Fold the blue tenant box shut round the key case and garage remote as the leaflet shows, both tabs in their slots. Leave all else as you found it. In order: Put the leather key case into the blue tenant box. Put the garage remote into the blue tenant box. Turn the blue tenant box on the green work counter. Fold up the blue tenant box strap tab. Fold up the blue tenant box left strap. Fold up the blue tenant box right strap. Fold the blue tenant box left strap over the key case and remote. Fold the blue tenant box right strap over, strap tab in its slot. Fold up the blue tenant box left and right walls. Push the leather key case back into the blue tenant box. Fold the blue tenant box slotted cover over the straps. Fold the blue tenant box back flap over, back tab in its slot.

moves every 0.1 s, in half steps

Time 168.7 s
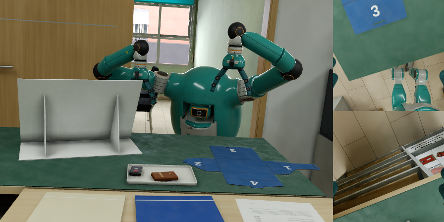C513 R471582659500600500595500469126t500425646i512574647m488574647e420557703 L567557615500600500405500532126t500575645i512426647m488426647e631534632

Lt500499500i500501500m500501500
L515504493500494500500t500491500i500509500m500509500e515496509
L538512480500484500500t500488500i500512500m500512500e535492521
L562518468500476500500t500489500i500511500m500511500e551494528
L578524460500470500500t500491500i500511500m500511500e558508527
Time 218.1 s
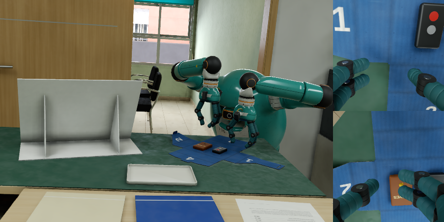C513 R547594607500600500580500440024t500479645i512520646m488520647e517548675 L578601583497600502421496561048t500533645i512468646m488468647e651555594

R541576506e496532493 L563470425504500505500
R521566504 L563478423504500505500
R510554502 L563484423505498506500
R503540500 L563492423505498506500
R502530499 L565498421504500505500
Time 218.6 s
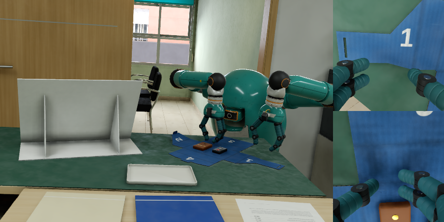C513 R552609608500600500580500440024t500479645i512520646m488520647e516556674 L595596562491599507421489560048t500533645i512468646m488468647e662554597

R500526500 L558510429503500503500
R500524500 L548526442503500503500
R500526500 L531526462
L512514483498500501500
hold
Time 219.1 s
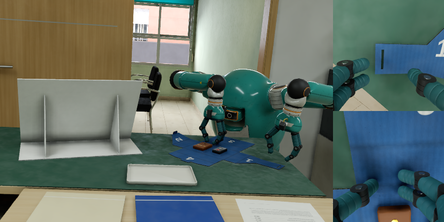C513 R552610608500600499580500440024t500479645i512520646m488519646e516558674 L604600552489599508421486560048t500533645i512468646m488468647e664556597

Rt500504500i500498500m500497500
Rt500507498i500495499m500495499 L499502498
Rt500508498i500494499m500494499
hold
Rm500496499 L497504497
Rm500498500
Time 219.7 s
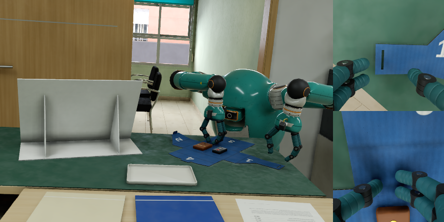C513 R552611608500600499580499440014t500484643i512516645m488515645e516558674 L604600552489599508421486560048t500533645i512468646m488468647e664556597

Rt500500501i500499501m500500501
Rt500499501i500500501m500502501
Rt500498501i500501501
Rt500497501i500502501m500503501 L499504498m500501500
Rt500496502 L494516499t500496500i500503500m500503500
Rm500504502 L490528500t500500501i500501500m500501500
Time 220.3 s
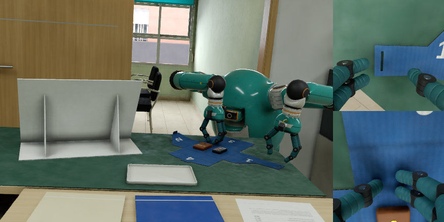C513 R552611608501600499580499440014t500485643i512517645m488515645e516558674 L604602552489599508421486560047t500533645i512468646m488469647e664557597

Ri500502502 L493530501500502500500t500496500i500504500m500503500
Rt500495502 L497526500t500501500i500501500m500501500
L499520498i500500501m500499500
L499514498t500501500i500499500m500499500
L499508498
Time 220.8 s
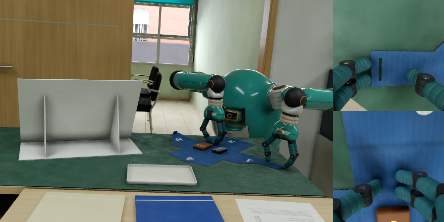C513 R552611608501600499580499440014t500484643i512517645m488515645e516558674 L603608552489599508422486561045t500532645i512470647m488470647e664558597

hold
hold
L494504502
L488504507e497496500
L485502510e493492498
L486502509
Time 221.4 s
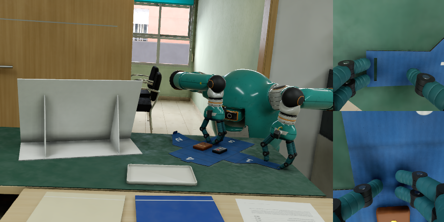C513 R552611608501600499580499440014t500484643i512517645m488515645e516558674 L601608553489599508422487561046t500532645i512469647m488468647e664558597

L489502506
L493498504m500503500
Ri500503502 L494490502504500502500i500504500m500504500
L494478502i500505499m500506499
L493470504503500503500i500506499
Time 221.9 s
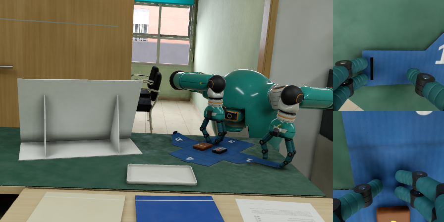C513 R552611608501600499580499440014t500484643i512517645m488515645e516558674 L601605554489599509421486560049t500532645i512465647m488465647e663557597

L491466505i500507499m500507499
L488462504i500508499m500508499
L485458507m500509499
L480454511i500509499m500510499
L474450516
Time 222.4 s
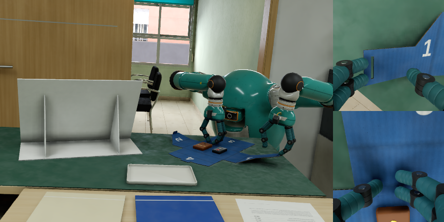C513 R552611608500600499580499440014t500484643i512517645m488515645e516558674 L599594555488599509421485560048t500532645i512467647m488467647e661554597

L468450521500500500500i500509498m500510498
L462452526497500497500i500509498
L456456531492502491500i500509498m500510498
L449464536490502485500
L445472537489500483500e452476498
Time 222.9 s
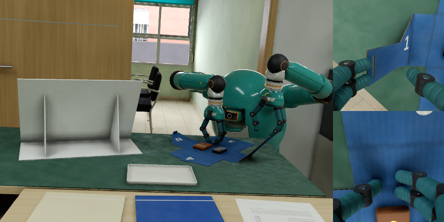C513 R552611608500600499580499440014t500484643i512517645m488515645e516558674 L590581562496600503421495561044t500532645i512471646m488471646e652550596

L444480538489500486500e456466503
L445486540492502491500i500505500e458462506
L449490536i500503500m500504500e463472505
L468498521502500499500
L487504506i500499501m500500501
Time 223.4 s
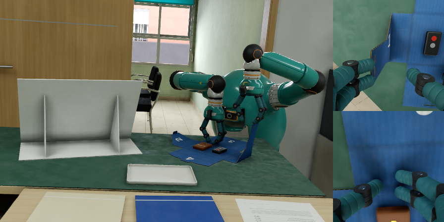C513 R552611608501600499580499440014t500484643i512517645m488515645e516558674 L579575571505600496421506561039t500532645i512475645m488475645e642542597

Li500498501m500499501
Li500497501m500498501
Li500496501m500497501
L503504495501500502500i500496501m500497501
L515498483505500506500i500496501m500497501
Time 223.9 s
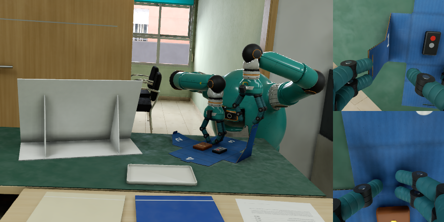C513 R552611608501600499580499440014t500484643i512517645m488515645e516558674 L579575571504600497421506561043t500532645i512472646m488472646e642542597

L518496465510500512500m500498501
L495502434514500517500m500498500
L473518416514500520500m500499500
L474548431515500521500
L490574454516500523500
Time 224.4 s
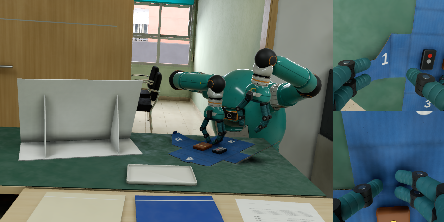C513 R552611608501600499580499440014t500484643i512517645m488515645e516558674 L577579556488599509421485560045t500532645i512469647m488470647e638546595

L506594472515500521500
L507604487514500520500
L489594506511500514500
L471576521508500509500
L462544526
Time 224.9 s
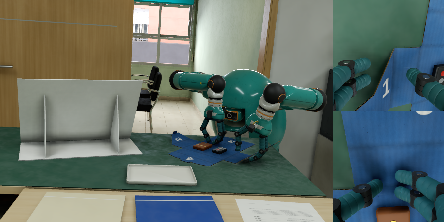C513 R552611608501600499580499440014t500484643i512517645m488515645e516558674 L574603555474594521425467557045t500532645i512469647m488470647e644559593

L465518526e496500501
L469502522
L475494517
L480484511
L480472511m500502499
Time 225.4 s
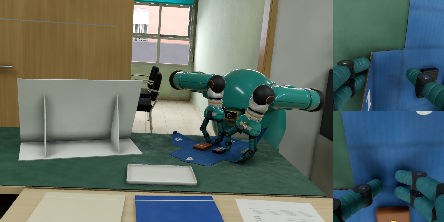C513 R552611608501600499580499440014t500484643i512517645m488515645e516558674 L567604560473594520425466557047t500532645i512468647m488468647e642559593

L474464516i500502499
L466460522i500503499m500503499
L457464530m500504499
L456476531i500503499
L472490520i500503500m500504500
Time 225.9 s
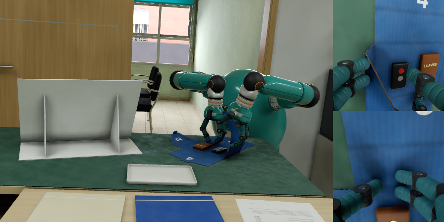C513 R552611608501600499580499440014t500484643i512517645m488515645e516558674 L559594567473594520425466557045t500532645i512469646m488469646e636555593

L489500506501500502500
hold
Li500500501
Li500499500m500501500
L506502492
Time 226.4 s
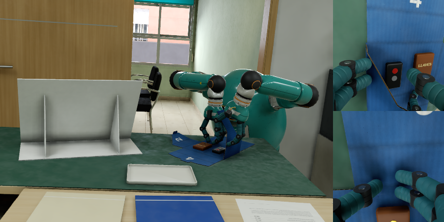C513 R552611608501600499580499440014t500484643i512517645m488515645e516558674 L557594568473594521425466557044t500532645i512471647m488471646e636555593

L527502476501500502500i500499500
L542500466503500503500m500500501
L543496465501500502500m500499500
L531486472495500494500
L511466488488500482500
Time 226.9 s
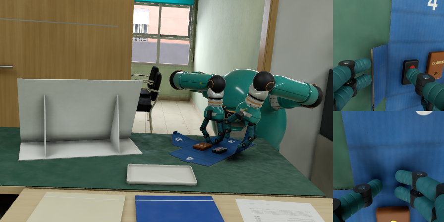C513 R552611608501600499580499440014t500484643i512517645m488515645e516558674 L567592561473594520425466557045t500532645i512470647m488470647e640555593

L486458509480500472500m500499500
L463472525478500469500
R493512504 L453490534479500474500
R485488507 L454502532486500483500e454484510
R471462516 L460510527492500491500e462488508
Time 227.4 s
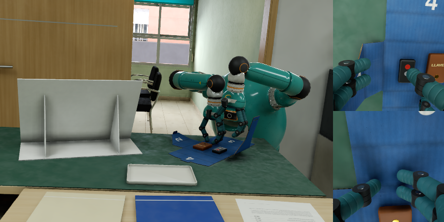C513 R551610609500600500580500440021t500481645i512519646m488518646e515558674 L559587567495600503421494561045t500532645i512470647m488470647e627547596

R451442525499500498500t500498501m500502500 L463512528495500494500
R437444533e444466538 L476512537495500494500
R453470525 L494512531
L503506513
hold
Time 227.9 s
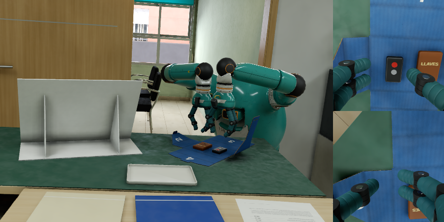C513 R540600614501600499580498440024t500479646i512520647m488520646e505552681 L554589574500600500421500561045t500532645i512470647m488470647e624547597

hold
hold
R485494510 L512504524
R471490518 L528512547
R464490522499500498500 L543526565
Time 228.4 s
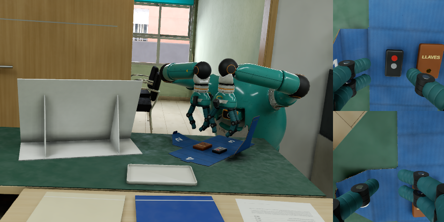C513 R537598616501600499580499440024t500479646i512520647m488520646e503551682 L557590578499600500421500561045t500532645i512470647m488470647e628547596

R462494520 L551540572
R461496519 L547550565502500499500
R461498519 L536554551
R461502519499500498500 L524552532
R464504519 L512544518
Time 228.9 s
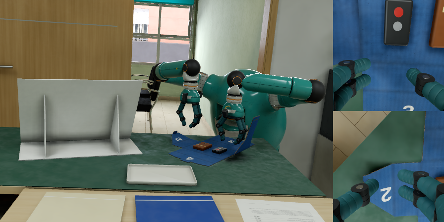C513 R527597621502600498580497440024t500479646i512520647m488520646e494552689 L568603593500600499421500561045t500532645i512470647m488470647e642551594

R465508518 L506536508
R469510515e479500522 L503530503e502506499
R476516512 L500524500e500500500
R485522507 L500522500
R493538501 L500524500
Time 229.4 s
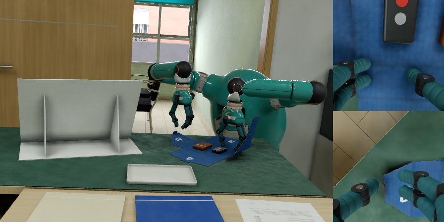C513 R520601625502600498580497440024t500479646i512520647m488520646e489554694 L568609595499600499421500561045t500531645i512469646m488469646e643552594

R497548497
R500544497
R500528497
R500514497 Lm500501501
R500506497 Lt500501501
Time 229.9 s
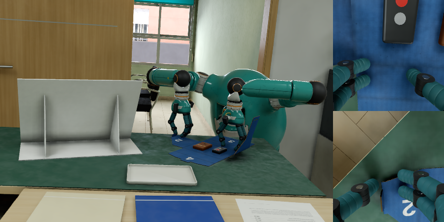C513 R519610625502600498580497440023t500479646i512520647m488520646e487559694 L568609595499600499421500561045t500531645i512469646m488469646e643552594

Li500501501
Lm500501502
R500502497499500498500
R505502493495500494500 Li500501501
R510500490493500488500m500501501 Lt500501501
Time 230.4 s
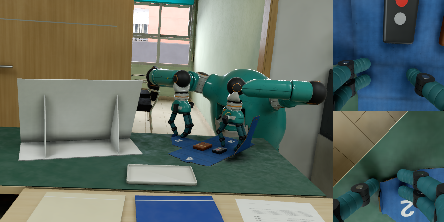C513 R520610625504600496580494440023t500479646i512519646m488520646e487559695 L568609595500600499421500561045t500531645i512469647m488469646e643552594

R511500488493500488500i500501500
R511502488494500492500
R510502490m500499500
R506500492499500498500 Lt500502501
R503494495499500496500t500503499 Lm500502501
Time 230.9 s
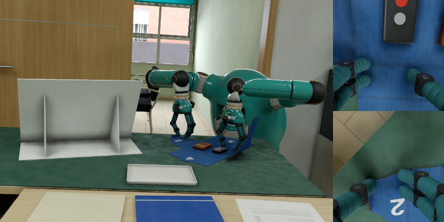C513 R523609623510599492579487441027t500476646i512520647m488520647e486561695 L568608595500600499420500561045t500531646i512469647m488469647e643552594

R502484496498500494500
R505474493t500506498
R510468490
R515466487503498503500t500507498 Li500502500
R520470484506498508500
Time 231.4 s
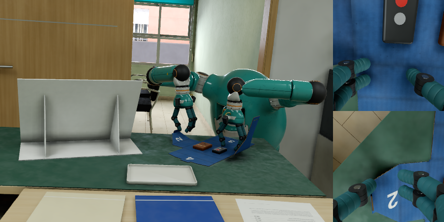C513 R524602622511599492579486441026t500476646i512520647m488520647e488557694 L568608595500600499420500561045t500531646i512469647m488469647e643552594

R526480479513500515500t500507498 Lt500503500
R528488477516500523500t500507499e565464450
R531492475514500520500t500506499
R529494476509500511500
R520498484 Lt500502501
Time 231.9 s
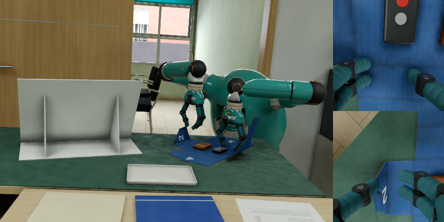C513 R531597617496600503580505440022t500481645i512520647m488520647e503550683 L569609594500600499420501561045t500532645i512470647m488470646e643552594

hold
hold
R499504498500500500500t500501500
R496504501499500498500t500496500i500503500m500503499 Li500501501m500501501
R479500512494500492500t500495500
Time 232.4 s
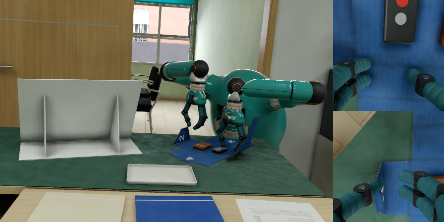C513 R532597616496600502580505441021t500482645i512520647m488520647e503550682 L569608594500600499421500561045t500532645i512470647m488470646e643552594

R459496526488500482500t500494501m500503500
R450502533483500475500 Lt500501501i500500501
R448516532481500474500 Lm500500501
R454532519481500474500
R460542504484500477500
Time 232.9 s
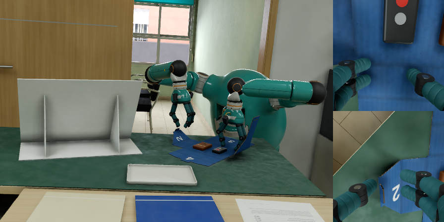C513 R521600624517598487578479442029t500476646i512523647m488523647e484558699 L568608595500600499420500561045t500531646i512470647m488470647e643552594

R475544485488500482500e476536527 Li500500499
R490536469491500486500 Li500500499
R509524464495500491500 Li500500499
R525516467 Li500500501
R532508469 Li500500501
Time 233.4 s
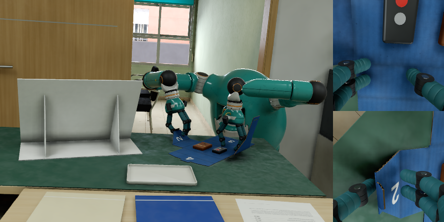C513 R520608617528594480575466444029t500476646i512523647m488523647e483565699 L568608595499600500421500561045t500531646i512470646m488469646e643552594

R531502472
R525498477
R520492484 Lt500503500
R516482485503500503500
R516476485506500508500
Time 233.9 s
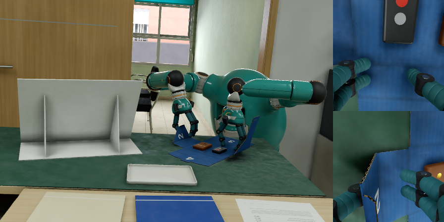C513 R527606612526594480576467443031t500475646i512523647m488523647e488564693 L568609595500600499420500561045t500531645i512470647m488469646e643552594

R520474484511500517500 Lm500501501
R526472479517500525500t500502499
R531476475521500526500 Li500499500
R533482473521500526500t500503499
R534490472521500529500
